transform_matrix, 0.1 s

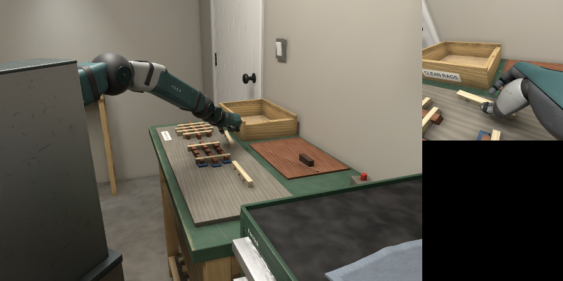R -16 -844 67, 43 -53 -73, -76 -65 2, 10, tips 15 29 124, 15 65 125, 7 43 74. Base. Camera -582 239 465, 48 -81 -34, -87 -50 -4
matrix: 0.491 -0.756 0.433 -0.016 -0.543 -0.654 -0.526 -0.844 0.681 0.023 -0.732 0.067; gripper: 0.010; thumb: 0.015 0.029 0.124; index: 0.015 0.065 0.125; middle: 0.007 0.043 0.074
base: 0.000 0.000 0.000

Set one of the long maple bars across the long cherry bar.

matrix: 0.413 -0.789 0.455 -0.021 -0.559 -0.614 -0.557 -0.851 0.719 -0.024 -0.695 0.066; thumb: 0.015 0.030 0.124; index: 0.015 0.064 0.125; middle: 0.006 0.043 0.074
